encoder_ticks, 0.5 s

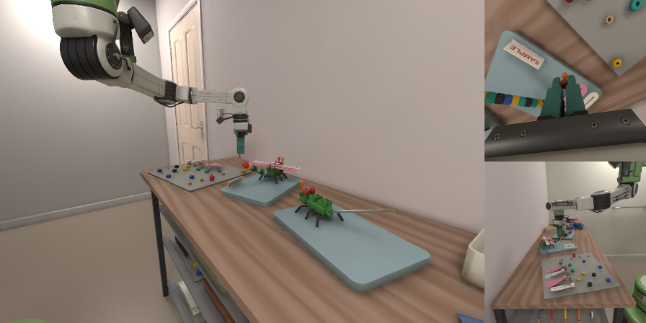R joints -52 80 94 90 -80 -87 -13, 821 40 150, 0 1 -100, 43 90 1, 10. Torso joints 517. Base. Camera 306 -750 325, 54 81 -23, 83 -55 -1
1454,2960,3114,3077,1140,1061,1897,10,517,0,0,2048

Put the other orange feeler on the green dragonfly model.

1629,2979,3082,3060,1120,1033,1733,7,516,0,0,2048
